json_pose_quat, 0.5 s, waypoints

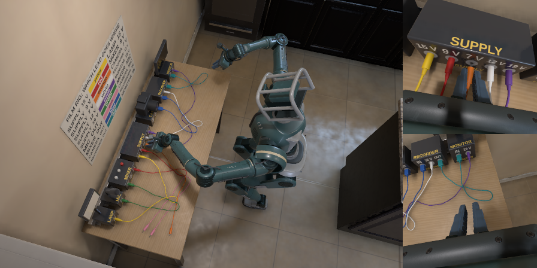R 443 -333 982, 61 -1 -79, -1 -100 0, 12. L 690 197 829, 71 -1 -70, -1 -100 0, 12. Base. Camera 239 851 2429, 10 -44 -89, -97 -25 2
{"right": {"position": [0.443, -0.333, 0.982], "rotation": [0.001, 0.947, -0.005, 0.321], "gripper": 0.012}, "left": {"position": [0.690, 0.197, 0.829], "rotation": [0.004, 0.923, -0.006, 0.385], "gripper": 0.012}, "base": [0.000, 0.000, 0.000]}

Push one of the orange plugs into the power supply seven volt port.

{"left": {"position": [0.703, 0.197, 0.829], "rotation": [0.005, 0.921, -0.005, 0.390], "gripper": 0.000}}
